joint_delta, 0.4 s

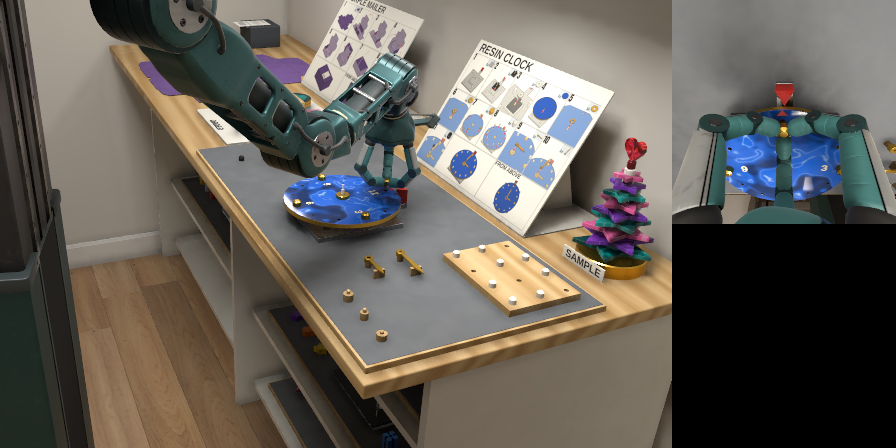R joints -44 41 66 20 -72 150, 467 424 901, 0 0 -100, -28 -96 0, 11, tips 0 -14 135, 12 7 136, -11 7 136. Torso joints 688. Base. Camera 117 -837 1467, 18 88 -45, 98 -18 4

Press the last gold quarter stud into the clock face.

R500496485502518493489t500510494i486492489m514492489 B500500500
